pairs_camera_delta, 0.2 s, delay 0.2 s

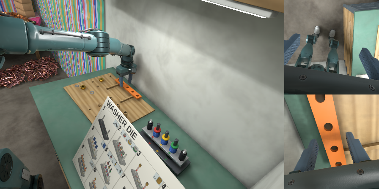R -99 -69 1025, -12 78 62, -75 33 -57, 52. L -703 -344 619, -12 78 62, 94 -12 33, 110. Base. Camera 637, 12 -78 -62

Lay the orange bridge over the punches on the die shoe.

R: position x=-2 y=+14 z=+11 rotation rx=+0.1 ry=+0.0 rz=+0.0 | L: position x=+0 y=+0 z=+0 | base forward=+0 left=+0 turn_left=+0.0
